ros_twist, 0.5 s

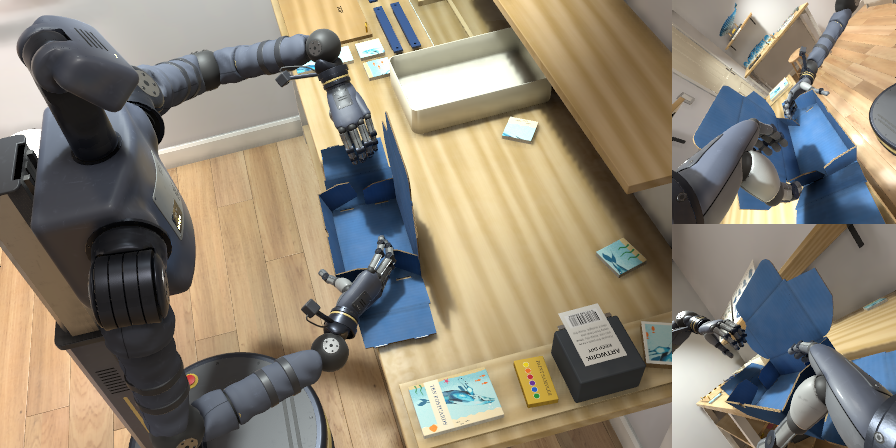R 416 28 844, -3 99 -15, 95 7 31, 96, tips 14 -24 117, 21 117 117, 4 118 118, -12 119 114, -28 115 94. L 472 229 948, 12 -11 -99, -6 99 -11, 55, tips 15 -12 124, 21 -82 125, 4 -82 126, -13 -83 121, -27 -84 109. Base. Camera 350 -924 2030, 3 66 -75, 97 -19 -13

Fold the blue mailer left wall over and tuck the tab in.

right_twist: {linear: {x: 0.000, y: 0.000, z: 0.000}, angular: {x: 0.00, y: 0.00, z: 0.00}}
right_gripper: {position: 0.096}
right_thumb: {thumb_x: -0.001, thumb_y: -0.001, thumb_z: -0.002}
right_index: {index_x: 0.000, index_y: 0.000, index_z: 0.000}
right_middle: {middle_x: 0.000, middle_y: 0.000, middle_z: 0.000}
right_ring: {ring_x: 0.000, ring_y: 0.000, ring_z: 0.000}
right_little: {little_x: 0.000, little_y: 0.000, little_z: 0.000}
left_twist: {linear: {x: 0.020, y: -0.163, z: -0.064}, angular: {x: 0.19, y: 0.06, z: -0.05}}
left_gripper: {position: 0.055}
left_thumb: {thumb_x: 0.000, thumb_y: 0.000, thumb_z: 0.000}
left_index: {index_x: 0.000, index_y: 0.000, index_z: 0.000}
left_middle: {middle_x: 0.000, middle_y: 0.000, middle_z: 0.000}
left_ring: {ring_x: 0.000, ring_y: 0.000, ring_z: 0.000}
left_little: {little_x: 0.000, little_y: 0.000, little_z: 0.000}
cmd_vel: {linear: {x: 0.000, y: 0.000}, angular: {z: 0.000}}
